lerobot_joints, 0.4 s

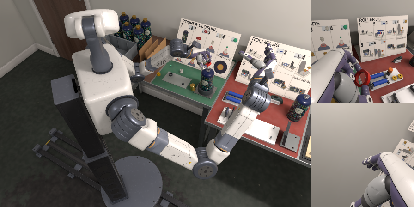R joints 45 27 -3 103 -101 57 -106, 615 -158 1392, 8 99 13, 100 -7 -5, 96, tips 15 -12 123, 21 106 124, 4 106 125, -13 107 122, -28 104 102. L joints 27 15 -22 118 8 -86 78, 599 110 1099, 38 -55 -75, -82 -57 0, 20, tips 17 -23 107, 17 -70 107, 6 -45 64, -10 -42 57, -21 -41 52. Torso joints 810. Base. Camera 23 -721 2012, 18 60 -78, 93 -37 -6
{"right_j1.pos": 44.8, "right_j2.pos": 27.2, "right_j3.pos": -3.2, "right_j4.pos": 102.9, "right_j5.pos": -100.6, "right_j6.pos": 57.1, "right_j7.pos": -105.9, "right_grip.pos": 100, "right_thumb_x.pos": 14.9, "right_thumb_y.pos": -12.0, "right_thumb_z.pos": 123.1, "right_index_x.pos": 21.1, "right_index_y.pos": 105.6, "right_index_z.pos": 124.2, "right_middle_x.pos": 3.9, "right_middle_y.pos": 106.3, "right_middle_z.pos": 125.3, "right_ring_x.pos": -12.5, "right_ring_y.pos": 106.7, "right_ring_z.pos": 121.6, "right_little_x.pos": -28.1, "right_little_y.pos": 104.4, "right_little_z.pos": 102.2, "left_j1.pos": 27.0, "left_j2.pos": 15.0, "left_j3.pos": -21.8, "left_j4.pos": 117.9, "left_j5.pos": 7.9, "left_j6.pos": -85.9, "left_j7.pos": 77.9, "left_grip.pos": 20, "left_thumb_x.pos": 16.9, "left_thumb_y.pos": -22.7, "left_thumb_z.pos": 106.8, "left_index_x.pos": 17.5, "left_index_y.pos": -69.8, "left_index_z.pos": 107.5, "left_middle_x.pos": 6.3, "left_middle_y.pos": -44.6, "left_middle_z.pos": 64.4, "left_ring_x.pos": -9.8, "left_ring_y.pos": -42.0, "left_ring_z.pos": 57.1, "left_little_x.pos": -21.4, "left_little_y.pos": -40.9, "left_little_z.pos": 52.2, "t1.pos": 809.5, "forward.pos": 0.0, "left.pos": 0.0, "turn_left.pos": 0.0}

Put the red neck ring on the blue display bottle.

{"right_j1.pos": 44.7, "right_j2.pos": 27.4, "right_j3.pos": -3.1, "right_j4.pos": 103.6, "right_j5.pos": -100.9, "right_j6.pos": 57.1, "right_j7.pos": -105.4, "right_grip.pos": 100, "right_thumb_x.pos": 14.9, "right_thumb_y.pos": -12.0, "right_thumb_z.pos": 123.1, "right_index_x.pos": 21.1, "right_index_y.pos": 105.6, "right_index_z.pos": 124.3, "right_middle_x.pos": 3.9, "right_middle_y.pos": 106.3, "right_middle_z.pos": 125.3, "right_ring_x.pos": -12.6, "right_ring_y.pos": 106.7, "right_ring_z.pos": 121.6, "right_little_x.pos": -28.1, "right_little_y.pos": 104.4, "right_little_z.pos": 102.2, "left_j1.pos": 26.9, "left_j2.pos": 15.0, "left_j3.pos": -21.8, "left_j4.pos": 118.3, "left_j5.pos": 7.7, "left_j6.pos": -86.2, "left_j7.pos": 78.0, "left_grip.pos": 5, "left_thumb_x.pos": 16.7, "left_thumb_y.pos": -25.5, "left_thumb_z.pos": 105.8, "left_index_x.pos": 17.8, "left_index_y.pos": -65.3, "left_index_z.pos": 106.6, "left_middle_x.pos": 6.3, "left_middle_y.pos": -44.6, "left_middle_z.pos": 64.3, "left_ring_x.pos": -9.9, "left_ring_y.pos": -41.8, "left_ring_z.pos": 57.2, "left_little_x.pos": -20.7, "left_little_y.pos": -40.7, "left_little_z.pos": 52.5, "t1.pos": 809.5, "forward.pos": 66.5, "left.pos": -86.4, "turn_left.pos": 11.1}
